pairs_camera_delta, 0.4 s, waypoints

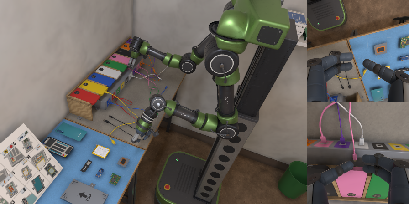R -149 -264 1640, -28 63 72, -25 68 -69, 17, tips 0 -17 129, 12 16 131, -12 16 130. L -64 192 1172, -16 71 69, -66 44 -61, 18, tips 0 18 129, 12 -17 131, -12 -17 131. Base. Camera 1063, 9 -73 -68

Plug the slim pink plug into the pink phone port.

R: position x=+24 y=+23 z=+27 rotation rx=-3.0 ry=+6.2 rz=-3.2 grip=+1 thumb thumb_x=+0 thumb_y=+0 thumb_z=+0 index index_x=+0 index_y=+1 index_z=+0 middle middle_x=+0 middle_y=+1 middle_z=+0 | L: position x=+1 y=+0 z=+0 grip=-1 thumb thumb_x=+0 thumb_y=+0 thumb_z=+0 index index_x=+0 index_y=+1 index_z=+0 middle middle_x=+0 middle_y=+0 middle_z=+0 | base forward=+0 left=+0 turn_left=+0.0
